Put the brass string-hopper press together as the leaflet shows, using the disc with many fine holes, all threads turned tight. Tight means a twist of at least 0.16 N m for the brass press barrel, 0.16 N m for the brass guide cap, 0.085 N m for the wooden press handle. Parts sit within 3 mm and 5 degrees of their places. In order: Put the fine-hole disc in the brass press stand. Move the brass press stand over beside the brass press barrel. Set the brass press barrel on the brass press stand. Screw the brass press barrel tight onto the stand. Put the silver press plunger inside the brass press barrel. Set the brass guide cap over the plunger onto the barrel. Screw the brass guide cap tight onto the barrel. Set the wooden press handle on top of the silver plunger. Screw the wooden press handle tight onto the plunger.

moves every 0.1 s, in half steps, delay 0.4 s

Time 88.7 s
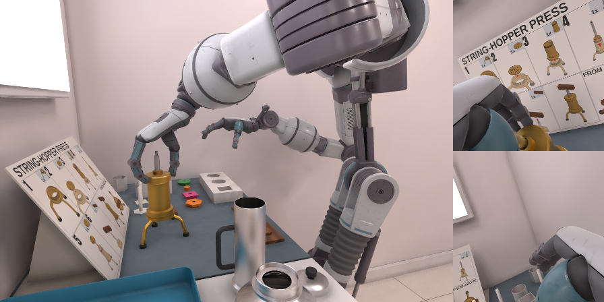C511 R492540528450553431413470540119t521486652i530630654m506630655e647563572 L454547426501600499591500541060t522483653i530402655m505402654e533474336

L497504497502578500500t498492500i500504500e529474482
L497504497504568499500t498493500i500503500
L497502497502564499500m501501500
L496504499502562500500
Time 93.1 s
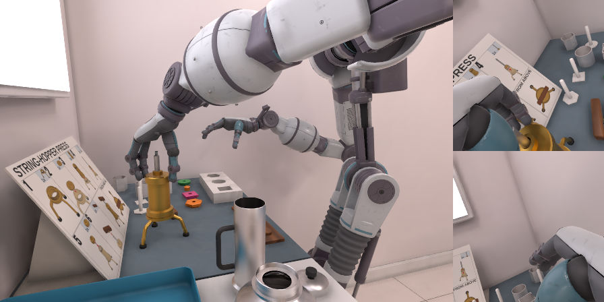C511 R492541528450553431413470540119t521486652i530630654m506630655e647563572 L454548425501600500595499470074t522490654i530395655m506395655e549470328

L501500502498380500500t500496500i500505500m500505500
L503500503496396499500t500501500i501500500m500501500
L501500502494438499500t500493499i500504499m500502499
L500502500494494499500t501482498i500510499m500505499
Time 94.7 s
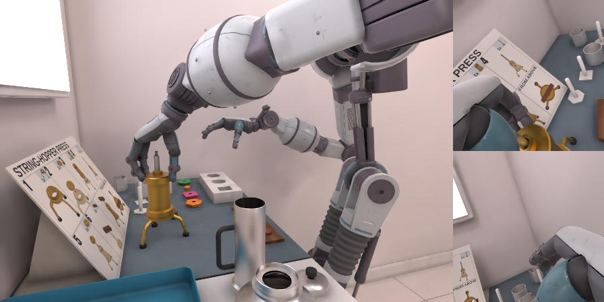C511 R492540528450553431413470540119t521486652i530630654m506630655e647563572 L454548426500600499589500455061t523484653i530402654m506403654e549469327

L498502500500566498500t498492499
L498502500500566498500m500503499e470510515
L498502500500574498500t498493499
L498500500500580498500t499494499
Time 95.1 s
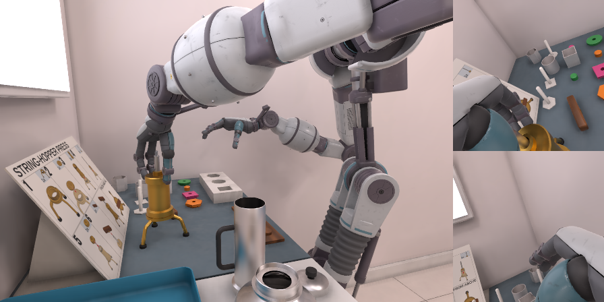C511 R492541528450553431413470540119t521486652i530630654m506630655e647563572 L454548426500600500566500425062t522484653i530401655m506403654e549468327

L498500501500590498500i500505500e442546542
L498500501500602500500t499495500m500502500
L500500502500614500500
L499500504499620498500i500505499
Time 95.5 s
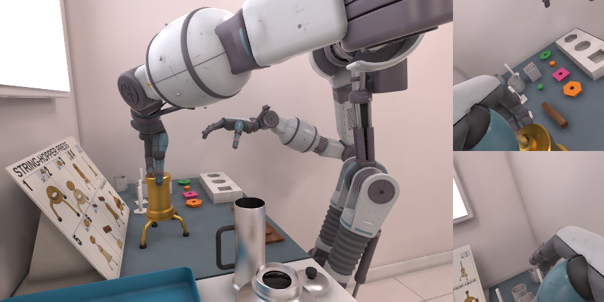C511 R492541528450553431413470540119t521486652i530630654m506630655e647563572 L454548426500600500524500403061t522483653i530401655m506403654e544470330

L499500504497612497500t499496500i500504500e411524577
L499498504497572497500t500499500i500501500m500501500
L500496502498520500500t501500500i500499500m500499500
L500498500498456500500i500499500
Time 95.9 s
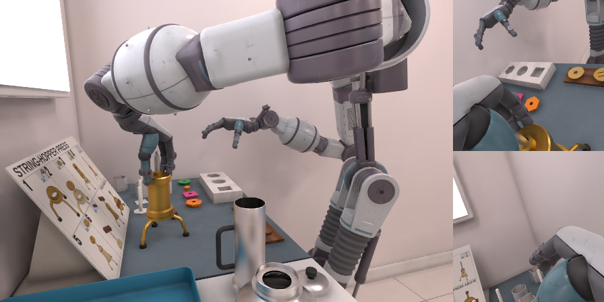C511 R492540528450553432413470540119t521486652i530630654m506630655e647563572 L454548426499600501455500411062t521484653i530401655m505402655e531479339

L500500498498408500500t500501500i500499500m500498500
L501500494500382500500t500501500i500499500m500498500e586470426
L501500496502380500500t500504500i500496500m500496500
L501498496503392503500t500505500i499495500m500494500
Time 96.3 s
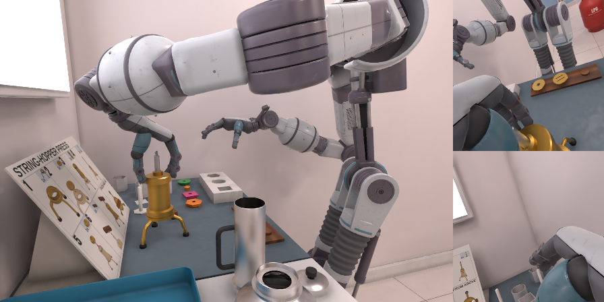C511 R492541528450553431413470540119t521486652i530630654m506630655e647563572 L453548426499600500430500428064t522485653i531400655m505402655e521482347

L500500498503404503500t500503500
L499500498503414503500
L500500500501422502500
L500500498501430502500
